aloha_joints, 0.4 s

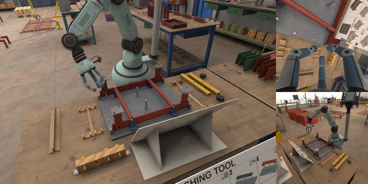R joints 60 18 105 42 65 -79, 333 -323 213, 41 31 -86, 91 -13 39, 31, tips 0 -23 146, 21 12 146, -21 12 147. Torso joints 279. Base. Camera 1073 -369 676, -76 27 -58, 36 93 -4
[1.046, 0.317, 1.832, 0.735, 1.129, -1.372, 0.22, 0.000, -0.023, 0.146, 0.021, 0.012, 0.146, -0.021, 0.012, 0.147, 0.279, 0.000, 0.000, 0.000]

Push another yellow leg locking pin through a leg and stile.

[0.913, 0.499, 1.505, 0.714, 1.171, -1.169, 0.22, 0.000, -0.023, 0.147, 0.020, 0.011, 0.146, -0.021, 0.012, 0.147, 0.279, 0.000, 0.000, 0.000]
